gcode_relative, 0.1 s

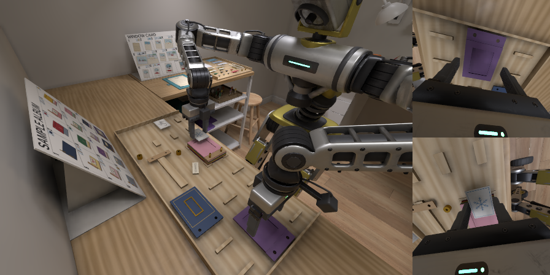R 388 -164 58, 0 0 -100, -100 -3 0, 49. L 460 214 62, 0 0 -100, 100 4 0, 90. Base. Camera 726 324 472, -49 -64 -59, -80 60 2

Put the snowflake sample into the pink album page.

T1 G91 G1 X2.2 Y13.1 Z-0.9 A0.0 B0.0 C0.0 S46.3
